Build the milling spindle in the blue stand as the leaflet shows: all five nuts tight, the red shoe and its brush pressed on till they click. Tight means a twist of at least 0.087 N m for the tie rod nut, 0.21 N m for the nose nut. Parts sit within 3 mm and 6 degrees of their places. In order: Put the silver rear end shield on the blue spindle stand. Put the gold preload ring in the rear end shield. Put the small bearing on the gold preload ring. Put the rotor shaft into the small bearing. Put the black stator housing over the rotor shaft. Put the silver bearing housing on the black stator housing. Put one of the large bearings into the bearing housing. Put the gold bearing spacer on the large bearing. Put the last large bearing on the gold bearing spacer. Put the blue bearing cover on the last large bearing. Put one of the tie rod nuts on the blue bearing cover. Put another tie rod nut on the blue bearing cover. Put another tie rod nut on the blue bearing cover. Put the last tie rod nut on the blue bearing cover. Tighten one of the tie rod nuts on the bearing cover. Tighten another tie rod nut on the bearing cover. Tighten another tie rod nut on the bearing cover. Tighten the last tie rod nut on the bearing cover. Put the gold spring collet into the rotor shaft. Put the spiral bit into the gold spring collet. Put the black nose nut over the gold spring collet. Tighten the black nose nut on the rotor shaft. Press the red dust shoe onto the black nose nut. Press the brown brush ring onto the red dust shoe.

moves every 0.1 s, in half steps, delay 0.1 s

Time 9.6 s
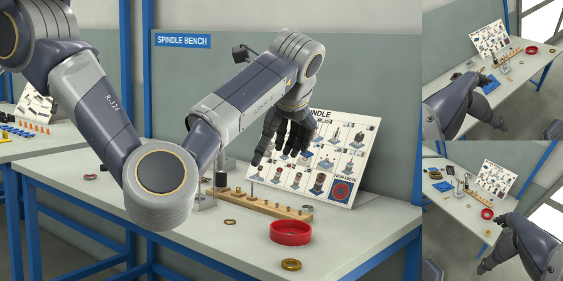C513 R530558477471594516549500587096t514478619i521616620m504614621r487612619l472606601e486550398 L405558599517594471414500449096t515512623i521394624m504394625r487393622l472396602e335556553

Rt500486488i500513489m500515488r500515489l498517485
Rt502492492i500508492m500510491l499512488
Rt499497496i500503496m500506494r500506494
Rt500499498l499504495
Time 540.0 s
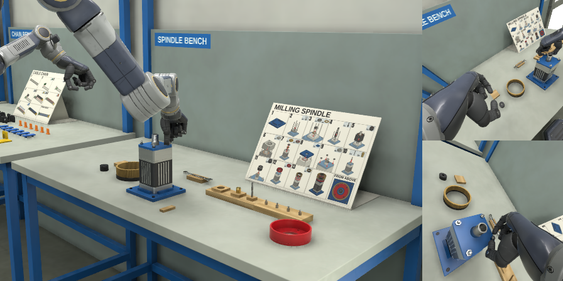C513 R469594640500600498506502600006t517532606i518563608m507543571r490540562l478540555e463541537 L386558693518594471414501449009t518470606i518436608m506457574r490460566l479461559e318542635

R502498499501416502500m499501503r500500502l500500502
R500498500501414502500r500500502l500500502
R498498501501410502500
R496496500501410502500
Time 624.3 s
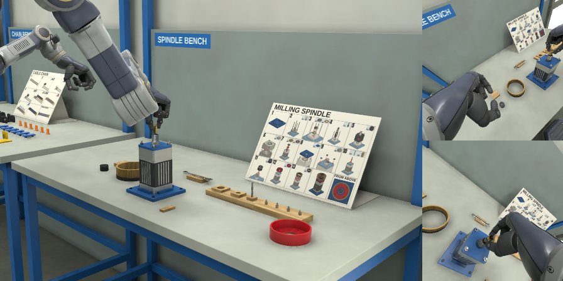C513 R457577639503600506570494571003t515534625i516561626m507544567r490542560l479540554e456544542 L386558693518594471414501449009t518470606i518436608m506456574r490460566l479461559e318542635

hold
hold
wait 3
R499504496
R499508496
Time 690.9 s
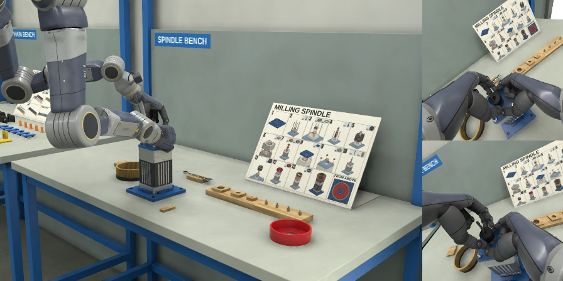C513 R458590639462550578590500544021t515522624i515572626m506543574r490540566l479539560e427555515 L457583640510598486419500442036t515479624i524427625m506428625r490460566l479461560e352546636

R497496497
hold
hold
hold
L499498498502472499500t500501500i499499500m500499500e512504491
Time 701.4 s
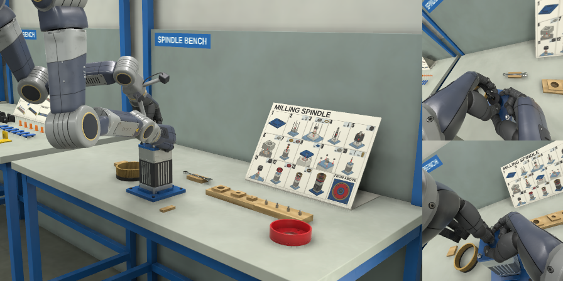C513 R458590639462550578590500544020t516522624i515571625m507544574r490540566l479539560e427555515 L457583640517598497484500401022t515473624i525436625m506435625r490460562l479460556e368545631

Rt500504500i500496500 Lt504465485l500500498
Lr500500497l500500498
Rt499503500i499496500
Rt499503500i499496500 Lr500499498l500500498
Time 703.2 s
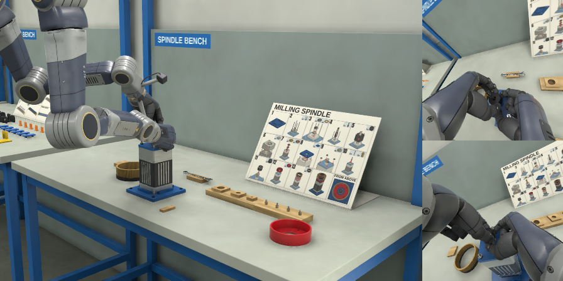C513 R458590639462550578590500544006t515531623i516561625m507544566r490540558l479540553e427555515 L457583640516599496473500404022t517473624i525437626m507435625r490457556l478458551e366546631

Rm500501498l500501499 L499498498499554498500e457504512
L501498497499554498500t500464484m499515493
Rm500501498r499501499l500501499 L500498496500554500500
L500498496500554500500t496464485i496520492
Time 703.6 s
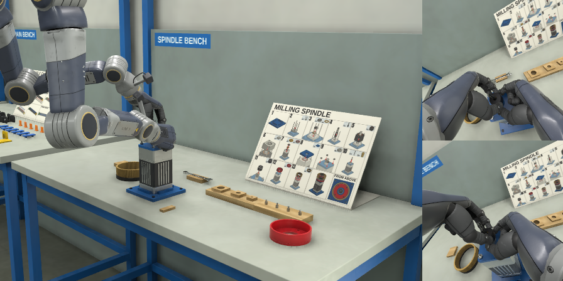C513 R458590639463550578590500543007t516531624i516560624m507545563r490541557l478541551e426555515 L457583640513599489434500425022t523473624i525436626m505437624r490457556l478458551e355547634

L500498496498556501500
Ri506469484r500502499l500501500 L499498498498554501500e485480535
L498498501500550500500t493467486
L497498499500532500500
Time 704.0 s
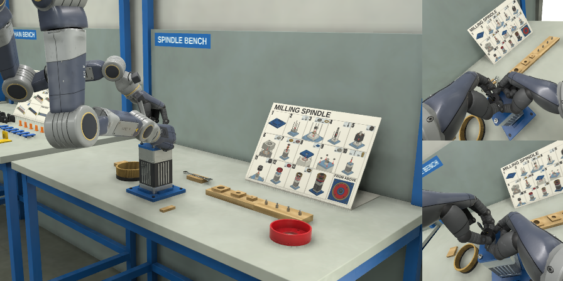C513 R458590639463550578590500543007t516531624i516560624m507545562r490543556l478542551e426555515 L458583640508599485410500456019t525471624i524438625m505436624r490457556l478458551e352544640

Lt490468486
L497498499
Lt488468485
Rt501527490i504476490
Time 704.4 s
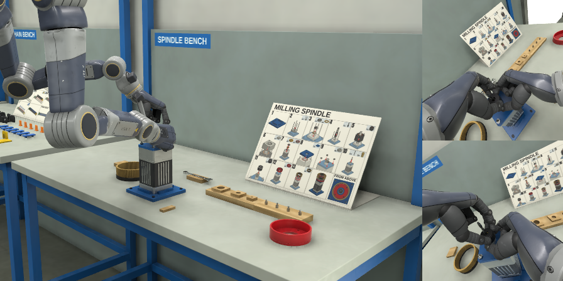C513 R457590640463550578590500543006t516531623i516560624m507545562r490543556l478542551e426555515 L458583640507599484408500460019t523471624i524438625m505436624r490457556l478458551e352543641

Rt501509498i501491498 L496498501500502500500
Rt500498500i499501500 L496498501t488468485i497518493m501517493
Rt500497500i499502500
Rt500496500i499503500
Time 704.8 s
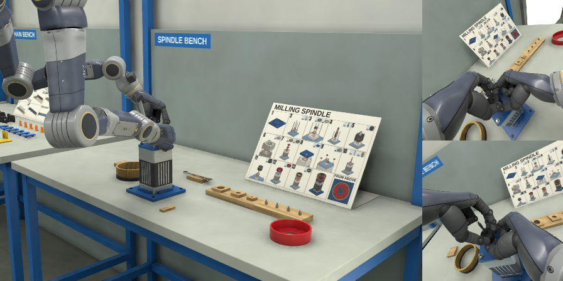C513 R458590639463550578590500543011t517529624i516563625m507545562r490543556l478542551e426555515 L458583639507598484408500461020t513471623i525440625m506433626r490457556l478458551e352543641

Rt500496500i500503500 Lt498468486i497513495m499521491
Rt499493500i499507500m500499505r500498504l501498503
Rt499495500i499509500m500498507l500499503 Lt506468487i497509496m499522490
Rm499498508r500498507l501498505
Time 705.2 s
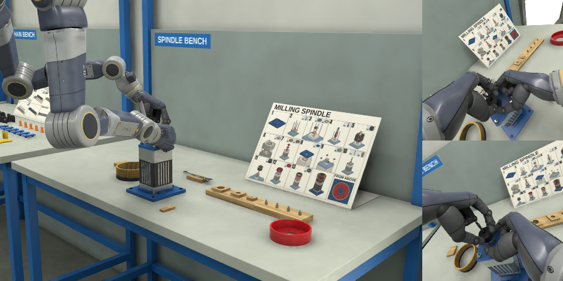C513 R458590639462550578590500544018t516524624i515568625m507544565r490542558l478541552e427554515 L458583638507598484408500462019t507471622i524443624m506432626r490457556l478458551e352543641

Ri500502500m499500506r500500504l500499503 Lt507468487
Rt499500500i500498500m499500505r500500503l500500502 Lt505475491i498508497m498517493
Ri500498500m500500502r500500502l500500502 Lt501491498i499503499m498506498
Rm500500502r500500502 Lt499501500i500499500m499499500
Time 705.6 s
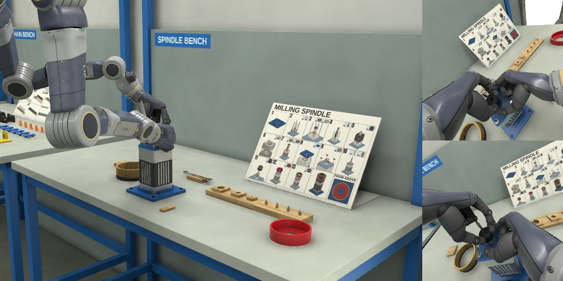C513 R458590639462550578590500544021t515522624i515572625m506543573r490541563l478540556e427554515 L458583639507598484408500462020t508472623i524442624m509432626r490457556l478458551e352543641

Rr500500502 Lt499502500i500498500m500498500
Rr500500502l500500501 Lt500502500i500497500m500497500
Rl500500501 Lt500503500i500497500m500496500
Rr500499501 Lt503506500i500489500m499495499r500500503l500500503
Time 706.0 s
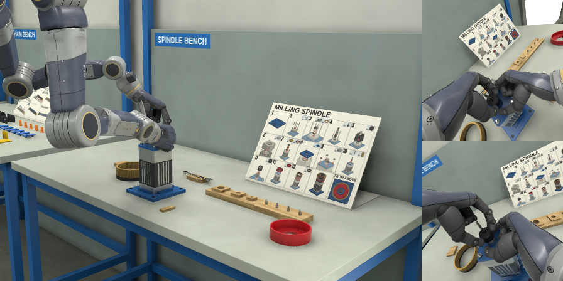C513 R458590639462550578590500544021t515522624i515572625m506543574r490541565l478540558e427554515 L458583639507598484408500462028t508476623i524437625m508428626r490457556l478458551e352543641

Lt506506501i500487500m499498499r500501504l500501503
Rl501500501 Lt506503501i499489500r500502507l501502506
Li499497501r500501504l500501504
Rl501499501 Lr500499503l500500503
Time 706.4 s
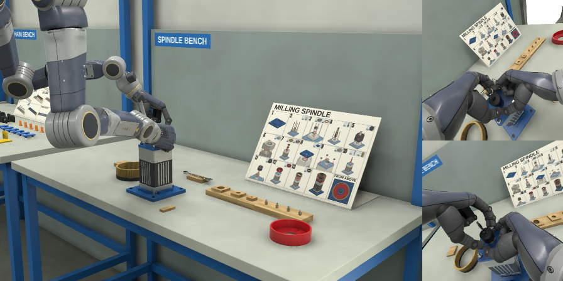C513 R458590639462550578590500544021t515522624i515572625m506543574r490540566l479540559e427554515 L457583640507598484408500461040t514481624i524425625m507426625r490459562l479460556e352543641

Lt501499500r500500502l500500502
Lr500500502
hold
Lr500501501l500500501
R498498494 L497494499r500501501
R506488481 L497474499
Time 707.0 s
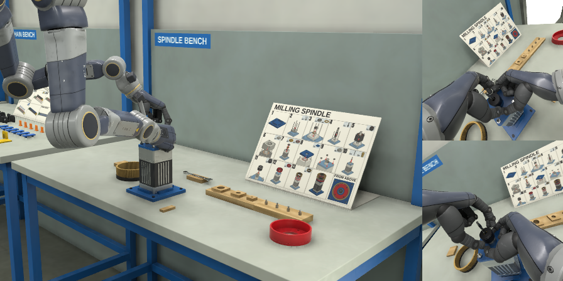C513 R458590639462550578590500544021t515522624i515572625m506543574r490540566l479539560e427554514 L457583640507598484408500461039t515480624i523427626m507426625r490459565l478460559e352543641

R515478467 L499452498r500500501l501501501
R520474456 L499438496
R520472452499498498500 L499434496e515478529
R532468443495492493500 L499442498
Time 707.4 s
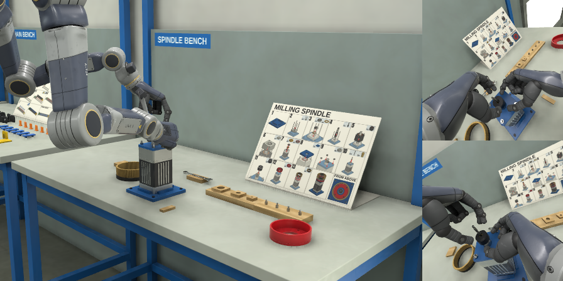C513 R461586632462550578590500543021t515522624i515572625m506543574r490540566l479539560e432552506 L457572640507598484408500461039t515480624i523427626m507426625r490460566l479461560e353540645

R544464434489486489500 L499454498
R555464430484482487500 L499472498
R561464428483480483500
R563462427482478481500e632376446
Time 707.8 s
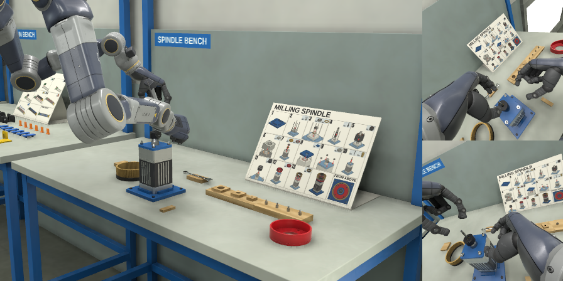C513 R472579617460561569585497553021t515522624i515572625m506543574r490540566l479539560e455537491 L458564640507599484408500461039t515480624i523427626m507426625r490460566l479461560e355538647

R558464433483478483500e611372460
R534478460489486489500
R510492486
hold
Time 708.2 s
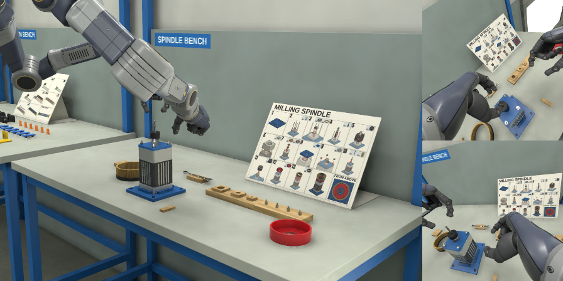C513 R482574606458571557577494564021t515522624i515572625m506543574r490540566l479539560e470519485 L458564639507599484408500461039t515480624i523427626m507426625r490460566l479461560e355538647

hold
hold
hold
hold
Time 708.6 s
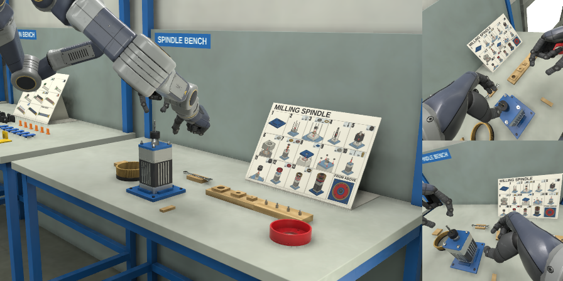C513 R482574606458571557577494563021t515522624i515572625m506543574r490540566l479539560e470519485 L458564640507599484408500461039t515480624i523427626m507426625r490460566l479461560e355538647

R498500501
hold
R496498501
hold
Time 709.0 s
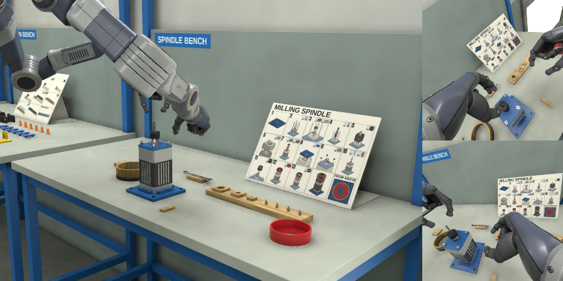C513 R482574606458571557577494563021t515522624i515572625m506543574r490540566l479539560e470519485 L458564640507599484408500461039t515480624i523427626m507426625r490460566l479461560e355538647

hold
Re487514500
Re466538500
Re449556502
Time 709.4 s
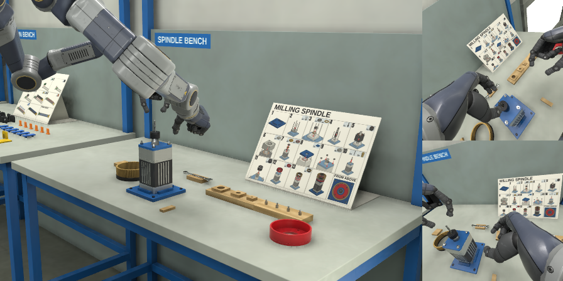C513 R482574606458571557577494563021t515522624i515572625m506543574r490540566l479539560e466523485 L458564640507599484408500461039t515480624i523427626m507426625r490460566l479461560e355538647

Re441562507
Re437562515
Re436562522
Re434560529
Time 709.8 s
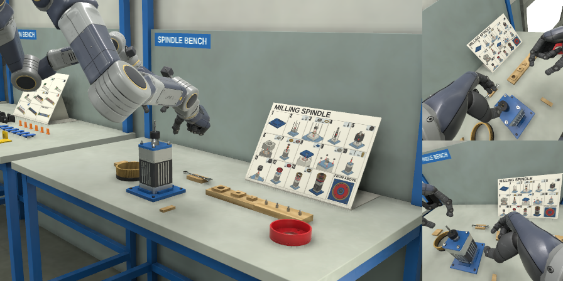C513 R482574606458571557577494563021t515522624i515572625m506543574r490540566l479539560e452536488 L458564640507599484408500461039t515480624i523427626m507426625r490460566l479461560e355538647

Re435554537
Re435550544
Re435546550
Re438540557
